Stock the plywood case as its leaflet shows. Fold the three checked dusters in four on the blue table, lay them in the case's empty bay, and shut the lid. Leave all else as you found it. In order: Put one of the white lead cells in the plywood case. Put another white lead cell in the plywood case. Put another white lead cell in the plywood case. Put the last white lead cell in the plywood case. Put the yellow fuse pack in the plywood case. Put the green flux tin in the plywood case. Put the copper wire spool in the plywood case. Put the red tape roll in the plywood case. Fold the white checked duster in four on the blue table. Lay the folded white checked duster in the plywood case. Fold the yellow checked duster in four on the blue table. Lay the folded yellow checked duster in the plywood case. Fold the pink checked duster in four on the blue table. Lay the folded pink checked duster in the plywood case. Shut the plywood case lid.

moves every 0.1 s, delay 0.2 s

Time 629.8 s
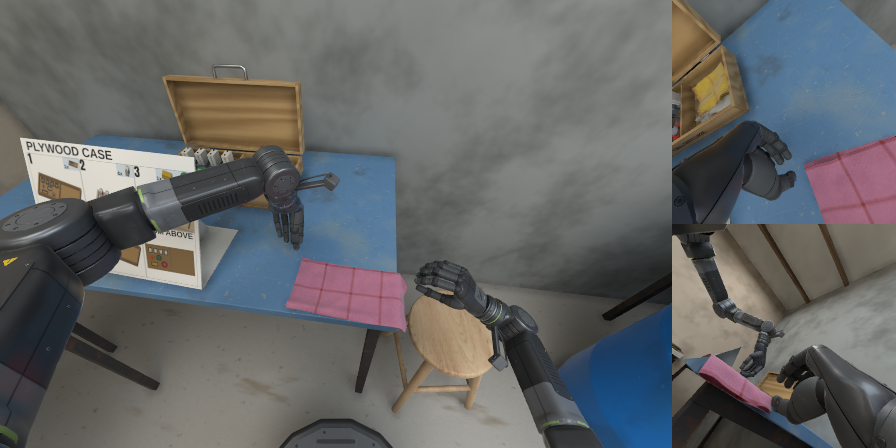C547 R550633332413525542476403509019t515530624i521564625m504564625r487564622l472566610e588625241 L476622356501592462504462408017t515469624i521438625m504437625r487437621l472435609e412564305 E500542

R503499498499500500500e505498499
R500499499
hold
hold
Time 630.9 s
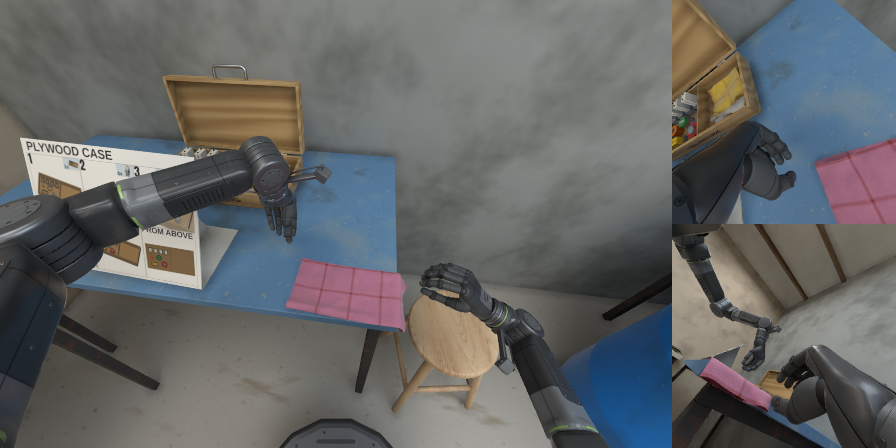C547 R552634331412526541477403511019t515530624i521564625m504564625r487564622l472566610e590624240 L473617356502594465505465406017t515469624i521438625m504437625r487437621l472435609e408561304 E500542

R497502493t500484500i500516500m500514500r501511500l500515500 L472488475505500500500
R497502494t500487500i500513500m500512500r500512500l500511499 L472488475504499500500
R497502494i500507500r500509500l500508499 L474488475504499500500
R497503493t500497500 L474488475504500501500
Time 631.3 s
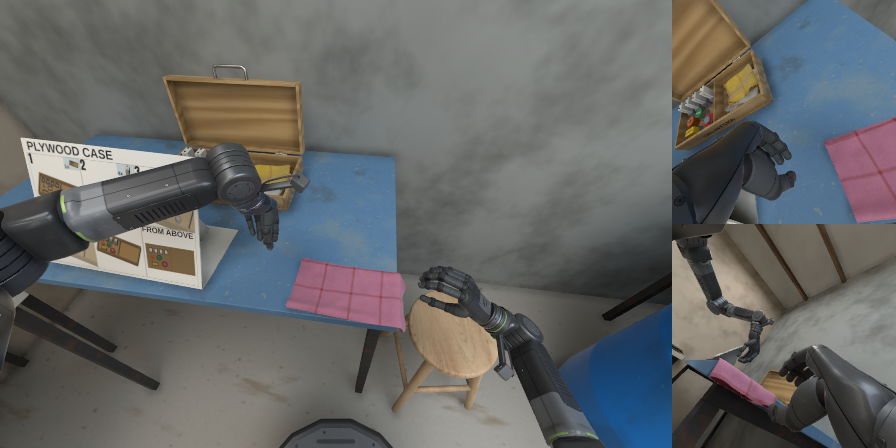C546 R552635329413526541477403511047t515516625i521578625m504577626r488576622l473580610e590625238 L462613348501596472505472404017t515469624i521438625m504437625r487437621l472435609e396559297 E500542

R498503493r500502500 L473489476504500501500
R498503494m500501500 L473489476504500500500
R498503494 L473489476504499500500
R497503494 L473488476504500500500
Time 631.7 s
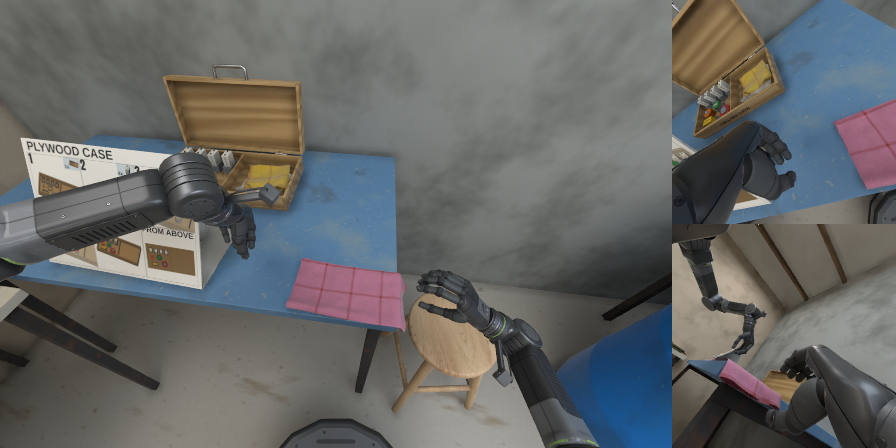C546 R551637326413526541477403511057t515511624i521583625m504582625r487583622l473586609e589625236 L452608338501598478506478403017t515469624i521438625m504437625r487437621l472435609e385557287 E500542

R496502494 L473488477504500501500
R495502495 L474488478504500501500
R493501497 L474488480504499501500
R491501499 L474488483504499500500
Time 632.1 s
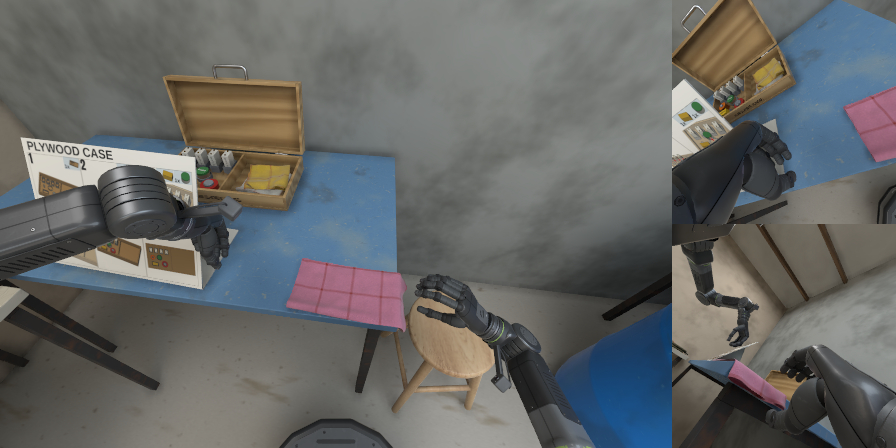C546 R549638324413526541477403511057t515511624i521583625m504583625r487583622l473586609e589625234 L441604329501599484506484401017t515469624i521438625m504437625r487437621l472435609e375555274 E500542

R489500500 L474488486504500500500
R487500501 L474488488504500500500
R486499502 L474487488504500501500
R485499502e497501500 L474487489505499501500
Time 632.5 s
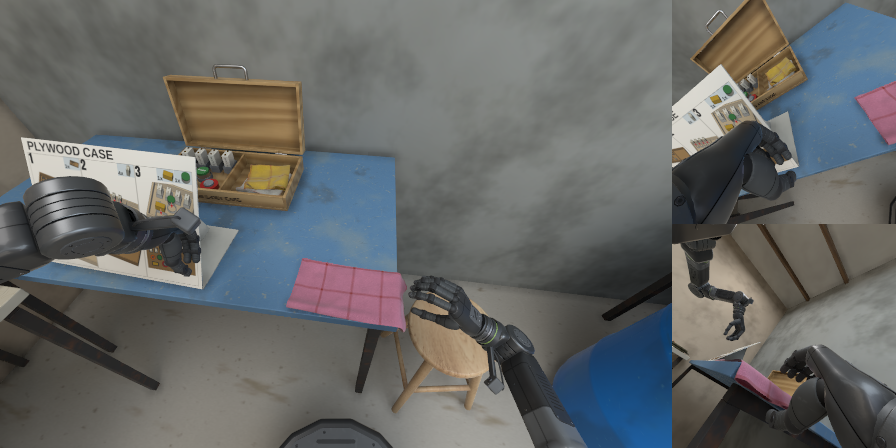C546 R546639324413526541477403511057t515511624i521583625m504583625r487583622l473586609e587626233 L431600323500600490507490401017t515469624i521438625m504437625r487437621l472435609e368553259 E500542

R486498502 L474488489505499500500
R487499502 L474488489504499500500
R487499502 L476489489504500500500
R491499502 L484492493
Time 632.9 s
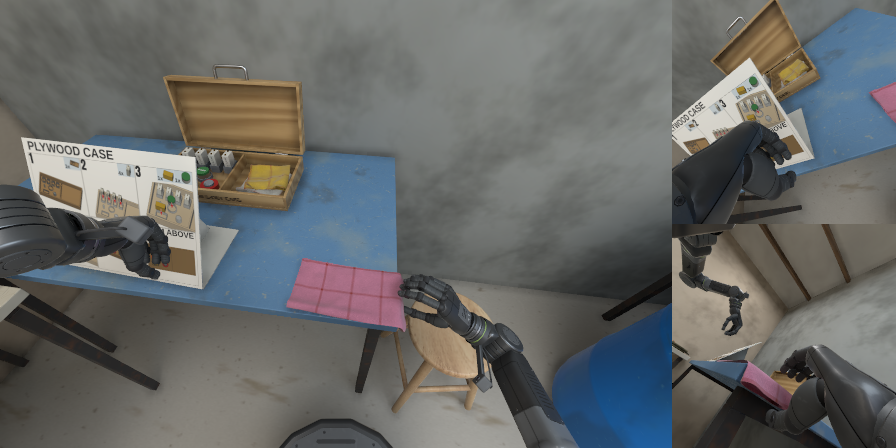C546 R540638325412526541477403511057t515511624i521583625m504583625r487583622l473586609e586627234 L420595319500600497508497400017t515469624i521438625m504437625r487437621l472435609e364551244 E500542

R497499501
hold
hold
hold
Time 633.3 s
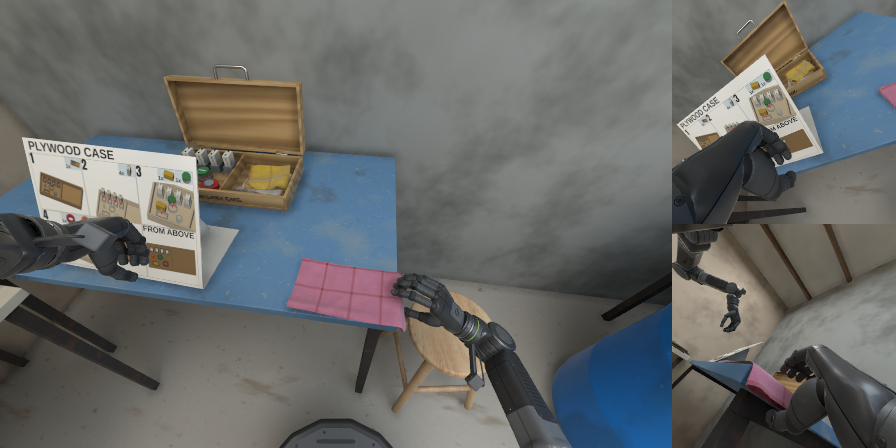C546 R537638325413526541477403511057t515511624i521583625m504583625r487583622l473586609e584628234 L415593317500600500508500400017t515469624i521438625m504437625r487437621l472435609e363550234 E500542

hold
R502501501 L501499502
hold
L502500502
hold
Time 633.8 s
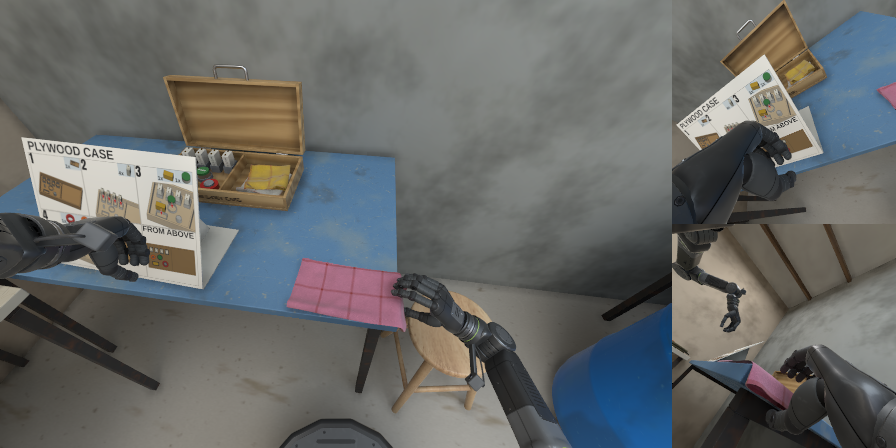C546 R537638325413526541477403511057t515511624i521583625m504583625r487583622l473586609e584628234 L415593317500600500508500400017t515469624i521438625m504437625r487437621l472435609e363550234 E500542

hold
hold
R501498500t500505500i500495500m500495500r500495500l500494500
R502496500
R503495500t500505500i500495500m500495500r500495500l500494500
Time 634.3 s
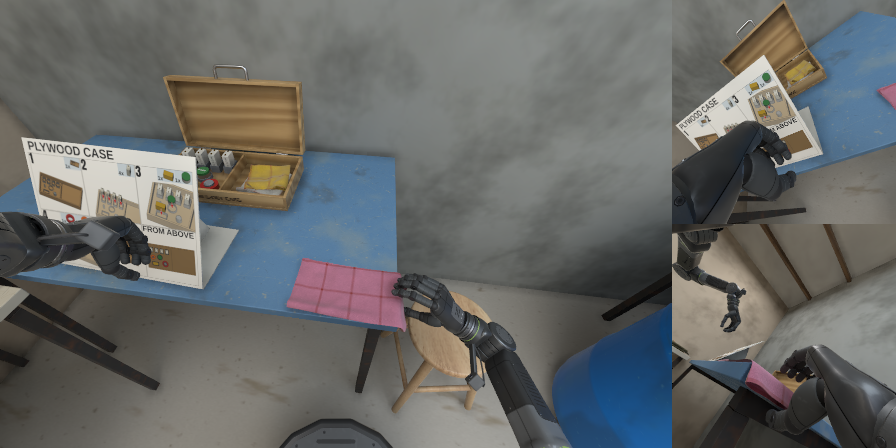C546 R537639325413526541477403511057t515511624i521582625m504583625r487583622l473585609e584628234 L415593317500600500508500400017t515469624i521438625m504437625r487437621l472435609e363550235 E500542

R503495500t500504500i500495500m500495500r500495500l500494500
R502496500t500504500i500495500m500495500r500495500l500494500
R502496500t500504500i500495500m500495500r500495500l500495500
R502497500t500504500i500495500m500494500r500495500l500495500
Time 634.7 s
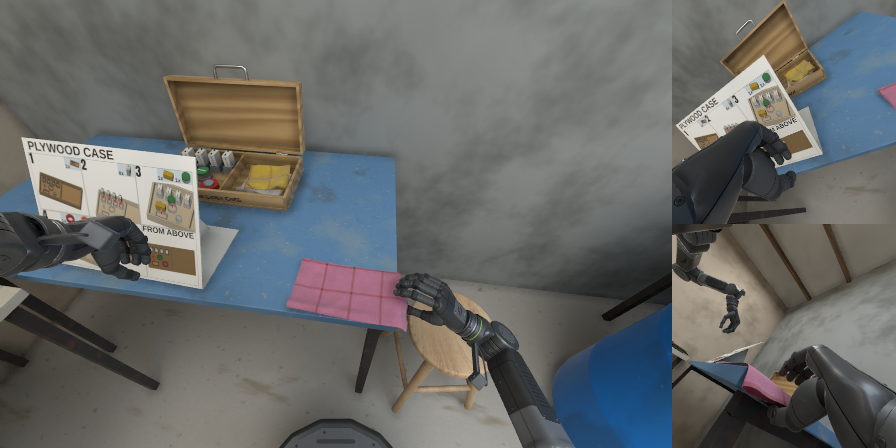C546 R538637325413526541477403511043t515517625i521575625m504575626r487576622l473576609e584627234 L415593317500600500508500400017t515469624i521438625m504437625r487437621l472435609e363550235 E500542

R502497500t500504500i500495500m500495500r500495500l500495500
R502497500t500505500i500495500m500494500r500495500l500495500
R502497501t500505500i500495500m500494500r500495500l500495500
R502498501t500505500i500495500m500494500r500495500l500495500
